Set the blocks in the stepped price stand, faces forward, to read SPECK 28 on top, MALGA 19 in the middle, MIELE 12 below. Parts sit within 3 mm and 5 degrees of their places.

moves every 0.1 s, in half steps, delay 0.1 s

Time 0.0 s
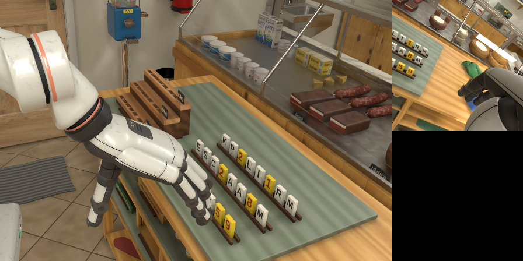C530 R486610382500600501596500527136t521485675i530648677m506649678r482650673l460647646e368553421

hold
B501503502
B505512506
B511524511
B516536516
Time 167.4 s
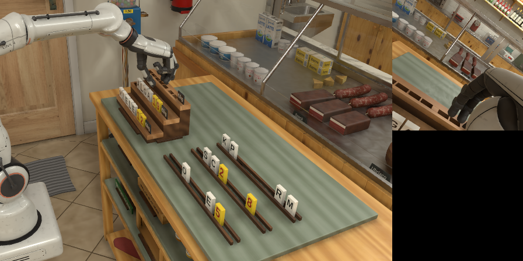C530 R481641576516598511588481543023t521544676i534589678m509589678r486557594l470555585e372586477

R555500407
R558502406499500497500
R560506411
R563508413
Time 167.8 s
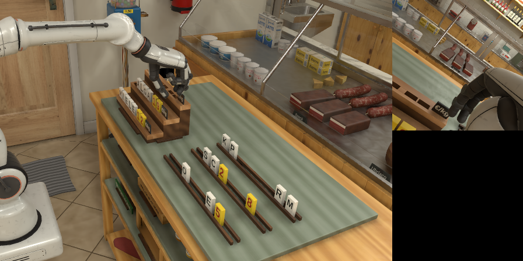C530 R494642557517598511588480543023t521544676i534589678m509589678r486557594l470555585e368587476

R565512414499502497500
R569514415
R568516422497500496500
R572518423
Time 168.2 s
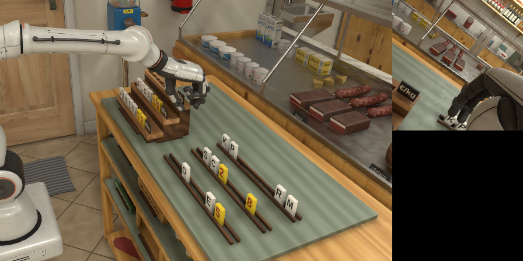C530 R507644540518598511588479543023t521544676i534589678m509589678r486557594l470555585e373586480

R574520424499500497500
R575522425
R575524425
R573522426500500496500
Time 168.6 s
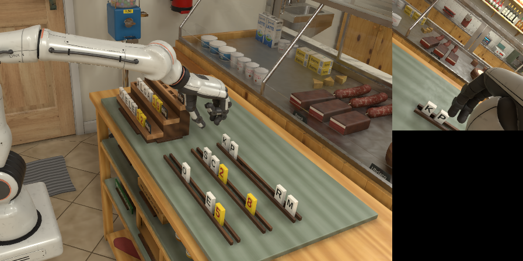C530 R525650522518598511587479544023t521544676i534589678m509589678r486557594l470555585e385587483

R573522426
R573520426
R574522429
R574520429500500496500
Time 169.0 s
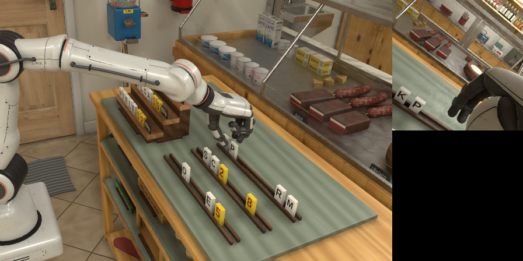C530 R541654506519597511587478544023t521544676i534589678m509589678r486557594l470555585e400589481

R573522426
R573520426
R574520427
R574520427
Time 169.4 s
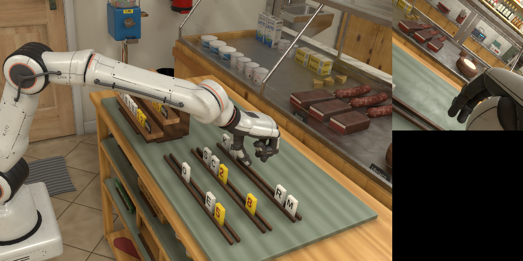C530 R558659490520597511586477545023t521544676i534589678m509589678r486557594l470555585e417596476

R572522428
R571522430
R560522440
R544520454
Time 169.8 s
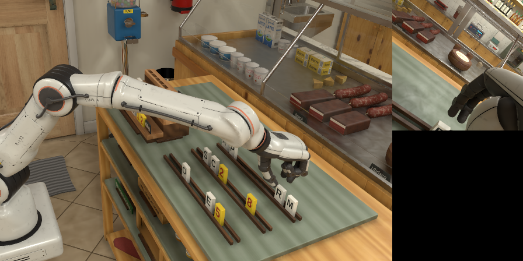C530 R573665475520597512587477545023t521544676i534589678m509589678r486557594l470555585e433607469

R526514473
R511504490
R500498500
hold
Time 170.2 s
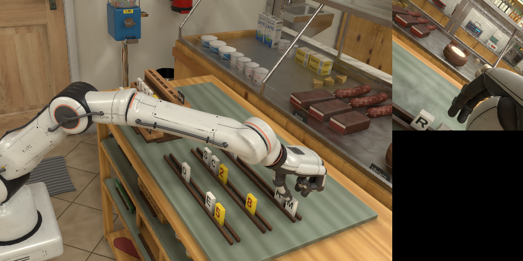C530 R577667471521597512586476544023t521544676i534589678m509589678r486557594l470555585e437611467

hold
hold
hold
R497498505
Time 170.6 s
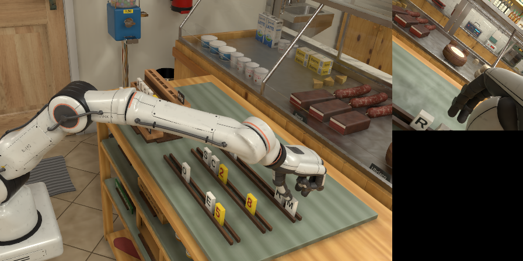C530 R577667471521597511586476544023t521544676i534589678m509589678r486557594l470555585e437611468

hold
R496496503
hold
hold
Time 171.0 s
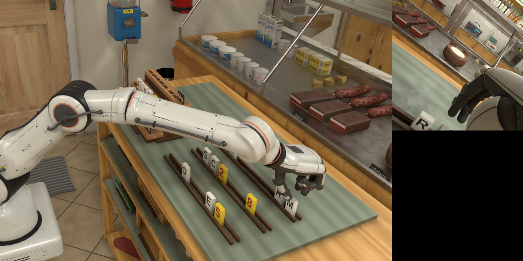C530 R577666471521597511586476544023t521544676i534589678m509589678r486557594l470555585e436610468

R497510501
R497520501
R497526501
R497524501t500501500i500497500m500498500
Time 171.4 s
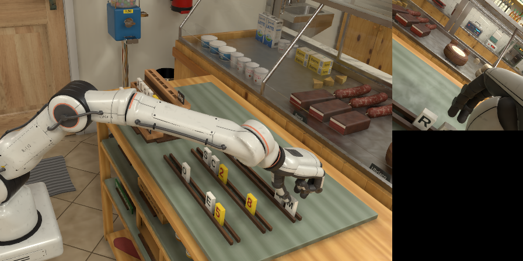C530 R577671471521597511586476544023t521544676i534589678m509589678r486557594l470555585e437611468

R496520500t500504500i500494500m500495500
R497514501
Rt500503500i500494500m500495500
R497500501t500503500i500494500m500495500
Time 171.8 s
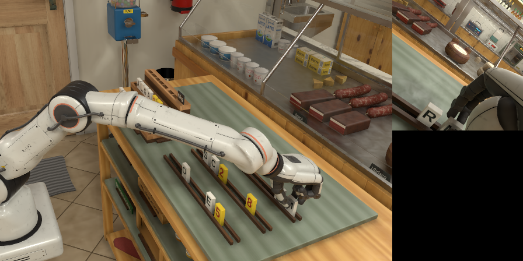C530 R577674471521597511586476544013t521548676i534581678m509583678r486557594l470555585e437611468

Rt500503500i500494500m500495500
Rt500501500i500498499m500495500
Ri500497499m500499500
Rt501507498i499495498m500498498r500500498l500500499
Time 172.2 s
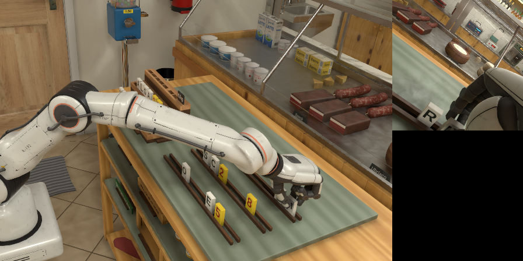C530 R577674471521597511586476544010t521548677i534579678m509580678r486557594l470555585e437611468

Rt501515496i498492498m500495497r500500496l501500496
R497494501t502520494i497490497m499493497r500500496
R498478499m499493497r500500496l501501496
R497454501i498489496m499492496r500500496l501501496
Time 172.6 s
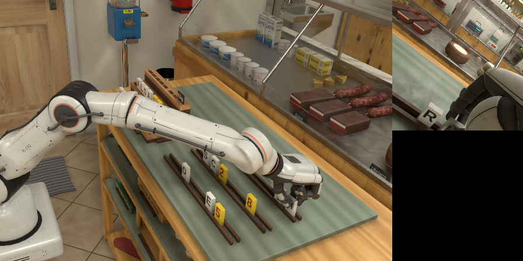C530 R577671471521597511586476544007t521550676i533578679m508579677r486557589l470556580e437611468

R490428506r500500496
R484406515m500492497r499501496l500501497
R469402527t502519494r499501496l500501497
R454412540
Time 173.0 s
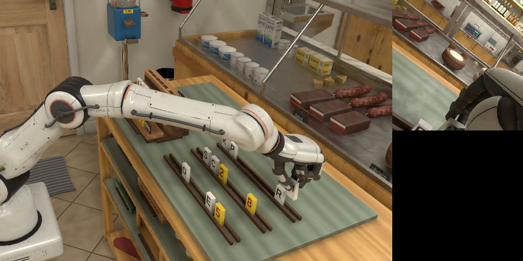C530 R573655474521597511586476544007t521550676i534577678m509579678r486557584l470557576e433607470

R440428556r500501497l500501497
R431442567498500499500
R427456570r500502498l500501498
R424460572
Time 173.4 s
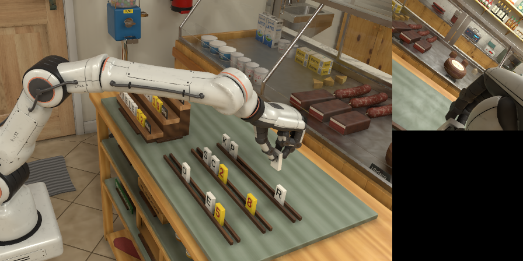C530 R560642488523597510586475544007t521550677i534577678m509579678r486558581l469558573e417596476

R424464572t503519494r499502498l500501499
R426464573499500502500
R424462572496500503500
R423462574
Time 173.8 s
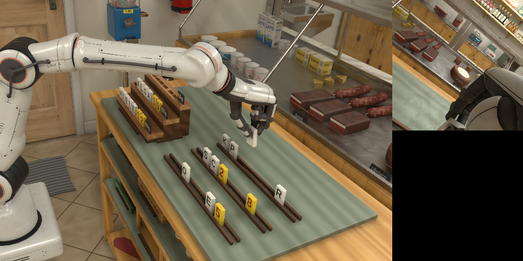C530 R541634506522597509587476544007t521550677i534577678m509579678r485560580l469559572e400589481

R424464572
R426464573497498501500
R426462573
R424464572498498504500
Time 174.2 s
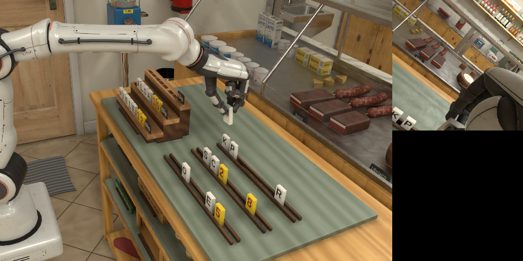C530 R527627520523597507586476545007t521550677i534577678m509579678r485560580l469559572e385587483

R425464570498500504500
R426464571497500501500
R425464575
R426468576499498502500
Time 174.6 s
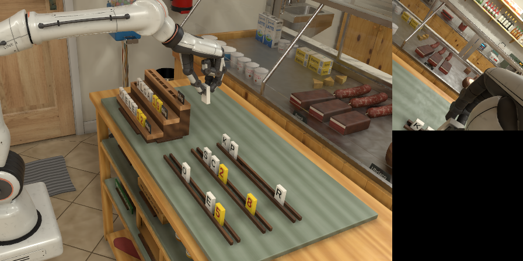C530 R511620537522597506587478545007t521550677i534577678m509579678r485560580l469559572e375586481

R430470578499498502500
R431474580498498504500
R434478584497500501500
R435484586497500501500
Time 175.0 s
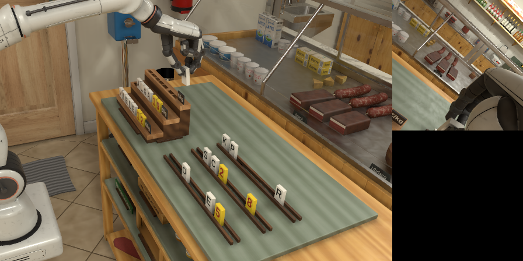C530 R496614554522597504587479545007t521550677i534577678m509579678r485560580l469559572e372586479

R437490590
R441492592499498502500
R443496592
R445498593499498502500
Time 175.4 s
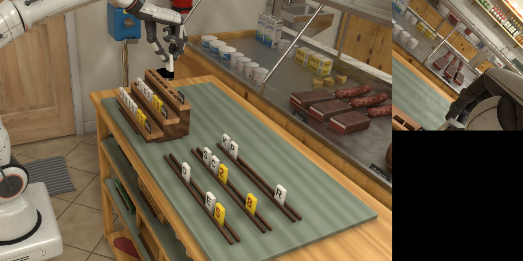C530 R481612577522598502587480545007t521550677i534577678m509579678r485560580l469559572e376586481

R444500595
R444500595499498502500
R446500592499500502500
R446500592499500502500
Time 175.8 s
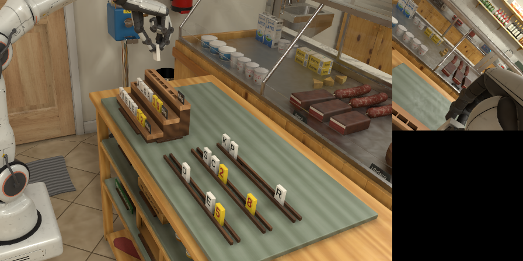C530 R471612595521598501587481546007t521550677i534577678m509579678r485560580l469559572e382587490

R446498592497498501500
R446500592
R447510592
R450526587
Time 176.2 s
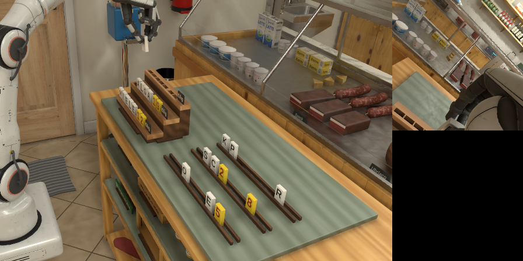C530 R459613616521598499587482546007t521550677i534577678m509579678r485560580l469559572e386590505

R457552572
R466576553
R477594535t503520494i498491497r500501500
R484602524
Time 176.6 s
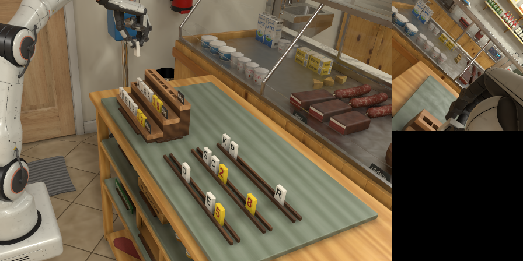C530 R452629630521598499587482546007t521550677i534577678m509579678r485560580l469559572e385592513

R492602512
R496598505
R498578499
R499554497
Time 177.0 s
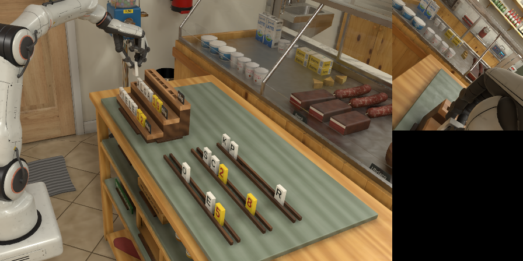C530 R450651632521598499587482547007t521550677i534577679m509579678r486561580l469559572e385592513

R500524496
hold
hold
R501498498
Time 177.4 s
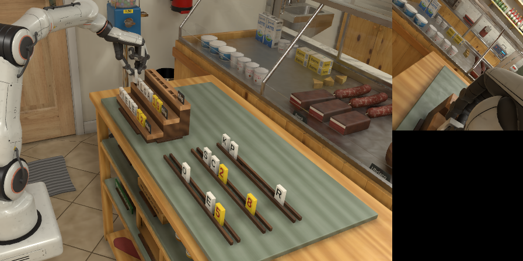C530 R450653632521598500587482547007t521550677i534577679m509579678r486561580l469559572e385592512

R501498498500502500500
R504500497502508501500
R504502495504512502500
R504504495502508501500
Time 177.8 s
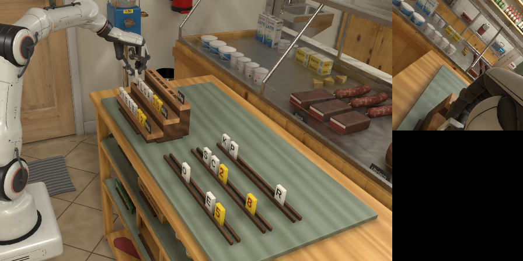C530 R451653632520598500589482541007t521550677i534577679m509579678r486561580l469559572e385592513

R502504496500504500500
R501506498
R500506500
R498504499
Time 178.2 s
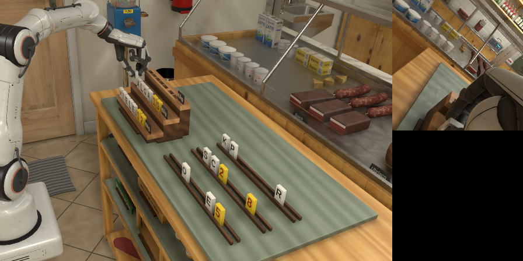C530 R451655632520598499590482540007t521550677i534577679m509579678r486561580l469559572e385593514

R499502497504500502500
R502502492513500506500
R505506485518500509500
R503504488513498506500
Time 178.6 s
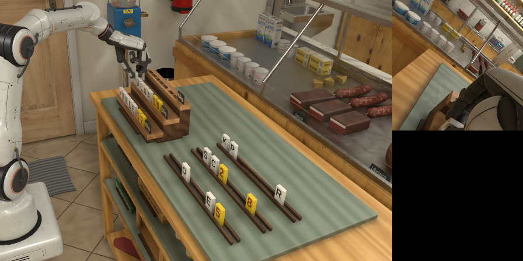C530 R452656631516598506590482539007t521550677i534577679m509579678r486561580l469559572e385591510

hold
R499498497502500501500
R499498497t504520493i497490496
hold
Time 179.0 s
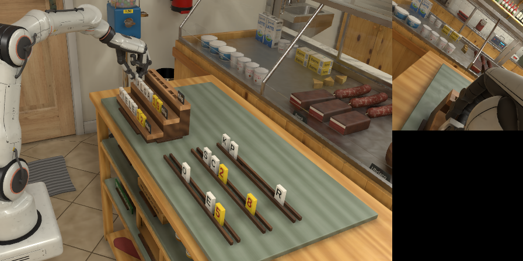C530 R452657631515598509590482539007t521550677i534577678m509579678r486561580l469559572e385591509

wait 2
R500498496
R503498495
hold
R500498496
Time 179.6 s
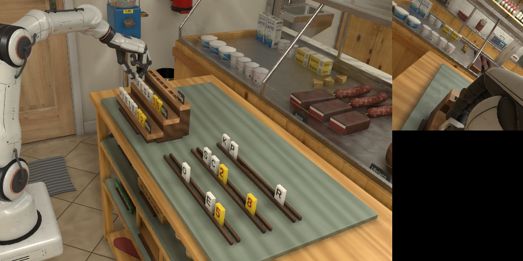C530 R452657631515598509590482539007t522550677i534578678m509579678r486561580l469559572e385591508

hold
hold
R498504499499500497500
R496512498
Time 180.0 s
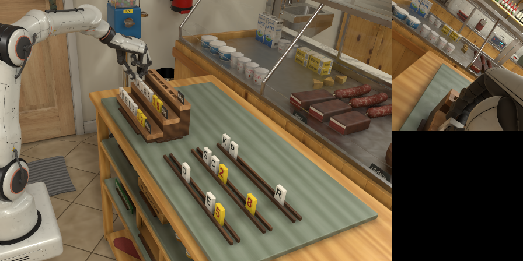C530 R452657630516598509590482539007t522550677i534578678m509579678r486561580l469559572e385591508

R496514498
R499508497t503515495i498492497m499495497
Rt501505498i499497499m500498499
Rt500499500i500501500m500501500
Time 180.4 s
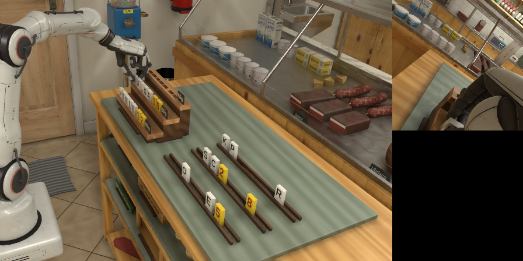C530 R452659631517598509590481539008t521549676i534578679m509580678r486561580l469559572e385591509

Rt500499500i500501500m500501500
R497498496t500499500i500502500m500502500
Rt500498500i500502500m500502500
R499498497501500498500t500495500i500507500m500506500r500499502l500499502
Rt500497500i500508499m500506500r500498506
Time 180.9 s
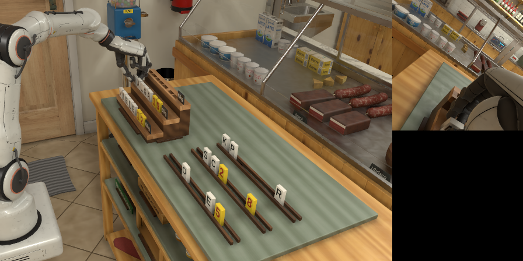C530 R452659630517598509590481539013t521547677i534581679m509583678r486561580l469559572e385591509

Rt501500500i500505499m500503500r500498505l501497507
Rt500502500i500501500m500503501r500498510l501499504
Rt500501500r500499507l501498507
Rr500499506l501499506
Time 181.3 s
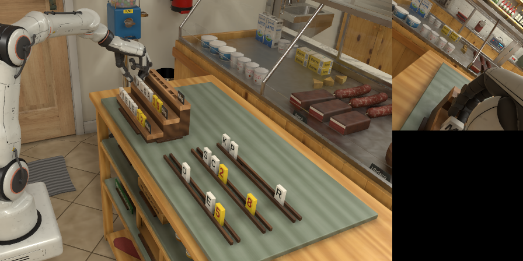C530 R451659630517598509590481539019t521546677i534587678m509585677r486557591l469557579e385591508

R500492496t500498500i500502500m500506501r500500503l501499505
R500474496
R502456492t500498500m500506501
R514440471m500501500
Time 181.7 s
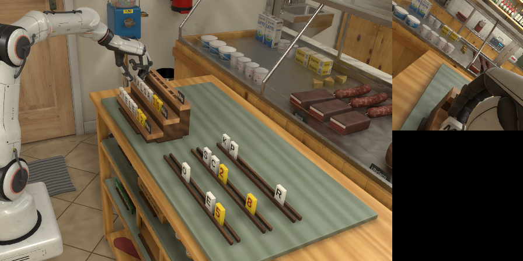C530 R451656630517598509590481539024t521544677i534589678m509591678r486557594l470556584e384590507

R528436447m500498500l500500501
R540452426
R546474411500498500500
R550488404
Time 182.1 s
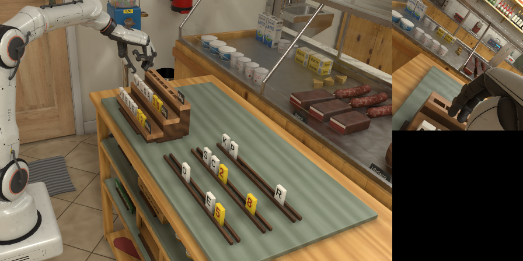C530 R459645615517598509590481540024t521544676i534589678m509589678r486557594l469555585e383587495

R551494402
R551498402499500497500
R549500406
R551500402
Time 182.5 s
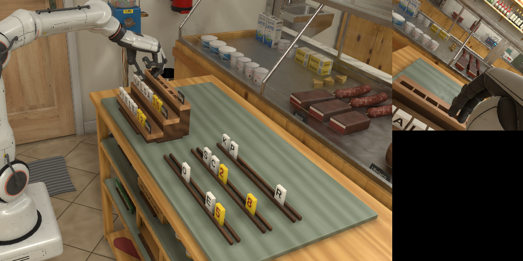C530 R469644597518598510589480541024t521544676i534589678m509589678r486557594l469556585e377586482

R553498401498500499500
R553498403499498497500
R552498405
R551500402
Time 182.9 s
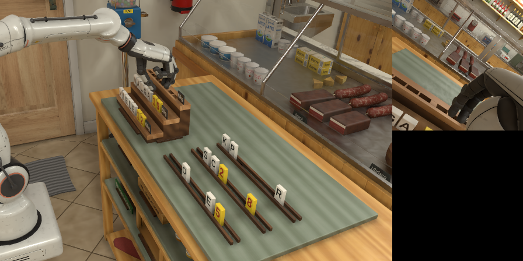C530 R482644574519598510588479542024t521544676i534589678m509589678r486557594l469556585e371587475

R552502405
R553504406499500497500
R554506408
R556508405
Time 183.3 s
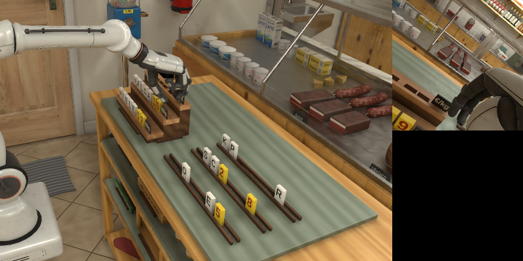C530 R492645556519598510588478542024t521544676i534589678m509589678r486557594l469556585e366587475

R555512407498500499500
R556516409
R557516412499500497500
R560520411
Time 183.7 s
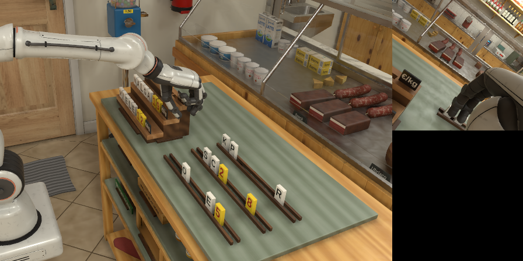C530 R504648536519598510588478543024t521544676i534589678m509589678r486557594l469556585e368587479

R560522411499498497500
R559522413
R562522412
R560522411499500497500
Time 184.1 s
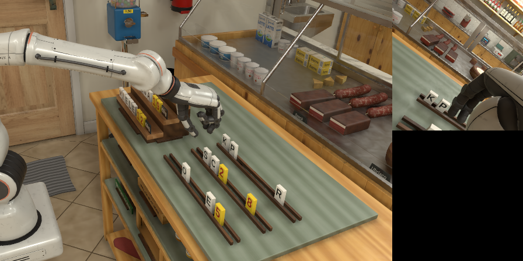C530 R517653517520597511587477544024t521544676i534589678m509589678r486557594l469556585e377586482

R559522413
R559520413
R559522413
R558522415
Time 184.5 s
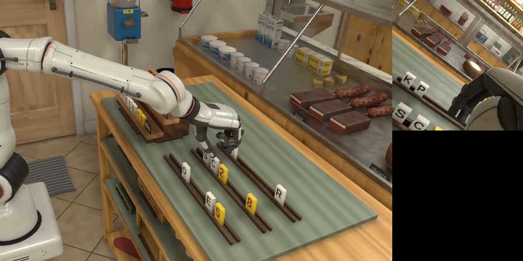C530 R532658495521597511587477544024t521544677i534589678m509589678r486557594l469556585e391587480

R558522415
R558522415
R556524420
R543522438
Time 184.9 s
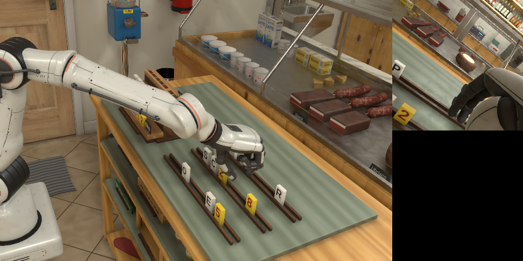C530 R545663477520597511587477544024t521544677i534589678m509589678r486557594l469556585e407592474

R529518456
R513510477499500497500
R502502496
R497498501
